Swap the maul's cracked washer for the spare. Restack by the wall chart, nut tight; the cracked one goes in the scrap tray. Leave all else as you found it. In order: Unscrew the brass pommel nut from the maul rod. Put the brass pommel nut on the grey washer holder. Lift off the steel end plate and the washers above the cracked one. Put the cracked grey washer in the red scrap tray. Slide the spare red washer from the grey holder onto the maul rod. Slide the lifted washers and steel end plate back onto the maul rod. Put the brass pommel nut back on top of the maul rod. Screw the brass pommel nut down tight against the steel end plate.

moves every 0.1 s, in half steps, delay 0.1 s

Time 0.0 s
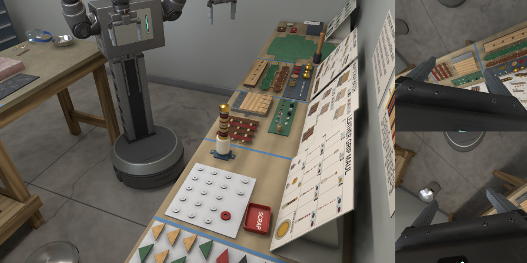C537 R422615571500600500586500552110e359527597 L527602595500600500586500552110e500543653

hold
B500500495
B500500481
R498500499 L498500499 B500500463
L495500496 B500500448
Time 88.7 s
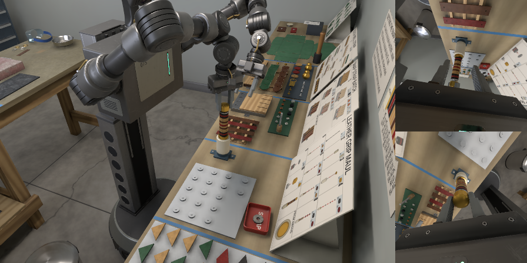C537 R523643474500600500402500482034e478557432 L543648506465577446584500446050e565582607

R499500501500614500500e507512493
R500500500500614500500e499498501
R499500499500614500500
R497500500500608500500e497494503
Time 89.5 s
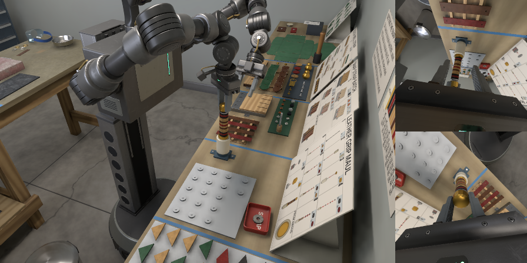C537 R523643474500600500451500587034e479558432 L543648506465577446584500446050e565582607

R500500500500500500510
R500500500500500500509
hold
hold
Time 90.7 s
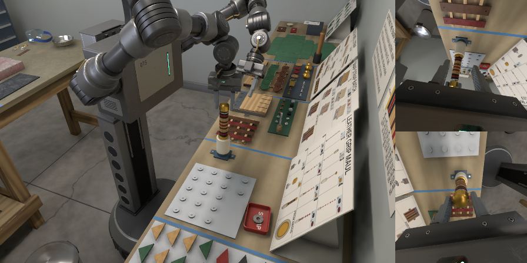C537 R523643474500600500400500499043e476552436 L543648506465577446584500446050e565582607

R499498499500386500500
R500500500500386500500e488480519
R500500500501386499500
R500500500500386500500
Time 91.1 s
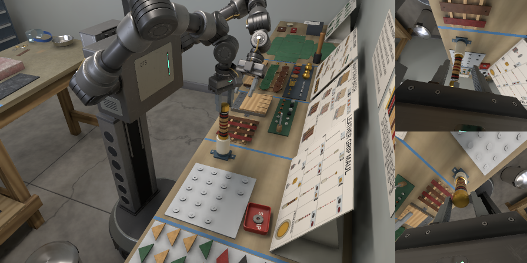C537 R523643474500600500433500426043e474549439 L543648506465577446584500446050e565582607

R499498499500386500500e489482520
R500500500500388500500
R500500500500388500500
R500500500500386500500e489482523
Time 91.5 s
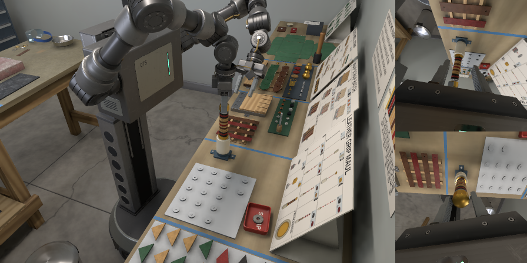C537 R523643474500600500511500401043e472545444 L543648506465577446584500446050e565582607

R500498500501386499500
R499498501501388499500
R499500499500388500500
R499500499500388500500e496494513
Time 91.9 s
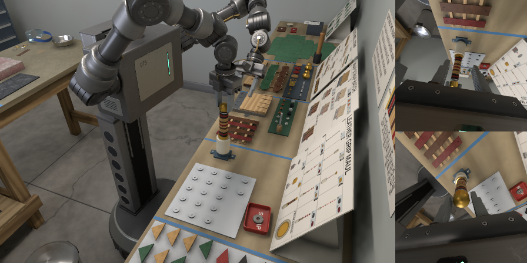C537 R523643474500600500581500441043e469542448 L543648506465577446584500446050e565582607

R500500500500386500500
R500500500500386500500e500500500
R500500500500394500500
R500500500500434500500
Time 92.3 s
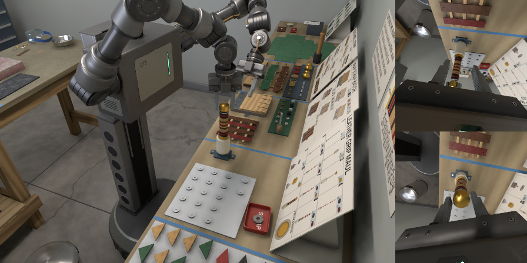C537 R523643474500600500598500521043e469541449 L543648506465577446584500446050e565582607

R499500499500476500500
hold
R500500500500500500460
R500500500500500500460
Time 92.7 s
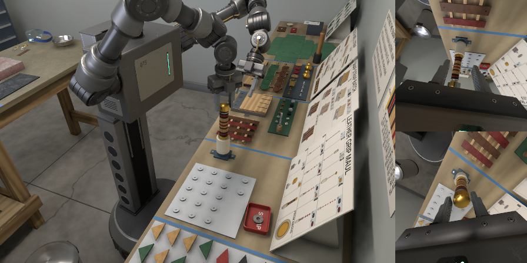C537 R523643474500600500592500540043e469541450 L543648506465577446584500446050e565582607

R500500500500500500460
hold
R500500500500508500500
R500500500500548500500
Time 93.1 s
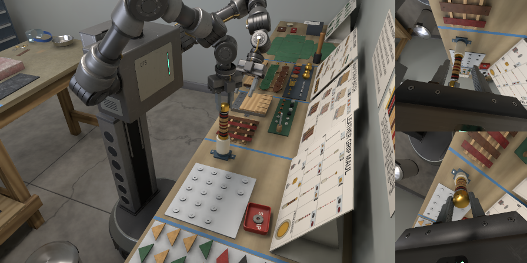C537 R523643474500600500592500539035e469541450 L543648506465577446584500446050e565582607

R499500499500590500500
R499500499500610500500
R499500499500612500500
R500500500500612500500
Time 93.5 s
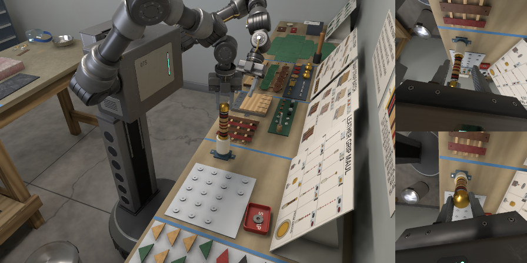C537 R523643474500600500597500476034e471544444 L543648506465577446584500446050e565582607

R500500500500612500500
R500500500500614500500e510514484
R500500500500614500500
R500500500500612500500
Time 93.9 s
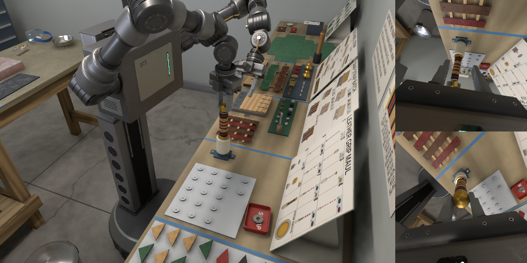C537 R523643474500600500547500412034e473548440 L543648506465577446584500446050e565582607

R500500500500612500500
R499500499500614500500e508516483
R497500500500614500500
R499500501500614500500
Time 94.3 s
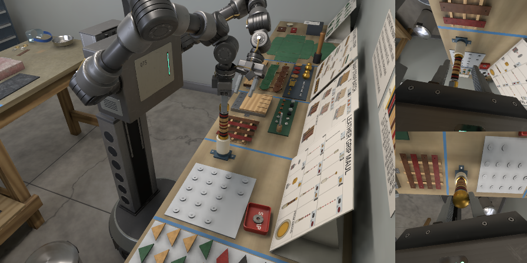C537 R523643474500600500467500406034e475552436 L543648506465577446584500446050e565582607

R500500500500614500500
R500500500500614500500e508516489
R500500500500614500500
R499500501500614500500
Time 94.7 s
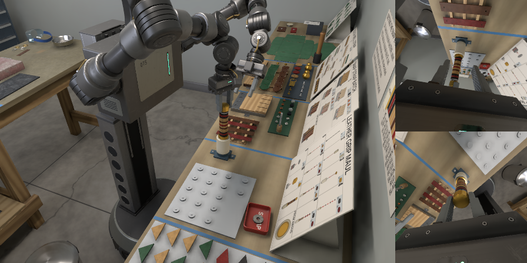C537 R523643474500600500408500462034e477556433 L543648506465577446584500446050e565582607

R500500500500612500500
R500500500500614500500e508514491
R500500500500614500500e504508496
R499500501500612500500e499498501
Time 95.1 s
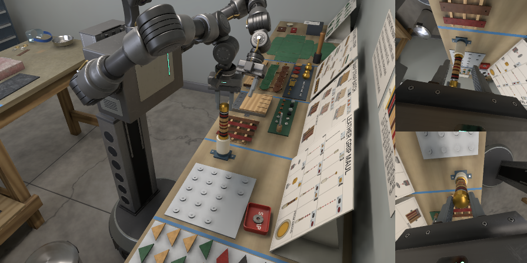C537 R523643474500600500410500544034e479559431 L543648506465577446584500446050e565582607

R499500501500604500500
R500500500500568500500
hold
hold
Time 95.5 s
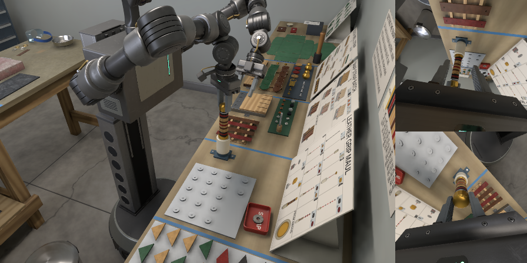C537 R523643474500600500451500587034e480560431 L543648506465577446584500446050e565582607

R499500501500500500500
hold
R500500500500500500510
R500500500500500500509
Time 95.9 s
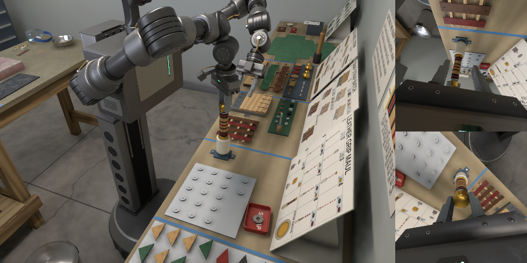C537 R523643474500600500451500587034e480560431 L543648506465577446584500446050e565582607

hold
hold
R499500499500492500500
R499498499500454500500e494488506
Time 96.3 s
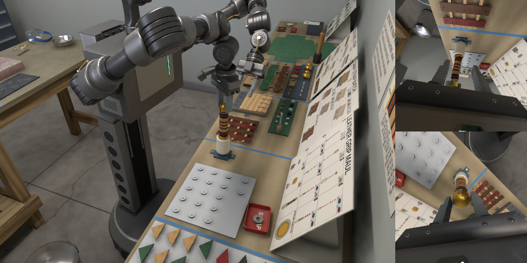C537 R523643474500600500451500587043e480560431 L543648506465577446584500446050e565582607

R500498500500412500500
R499500501500390500500
R499500501500388500500e487480513
R500500500500388500500
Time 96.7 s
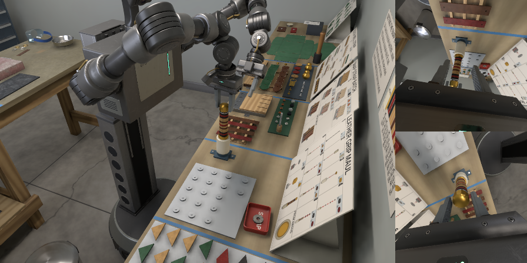C537 R523643475500600500408500540043e478556433 L543648506465577446584500446050e565582607

R500498500500388500500
R500498500500386500500e489480514
R499500499500384500500
R499500499500388500500
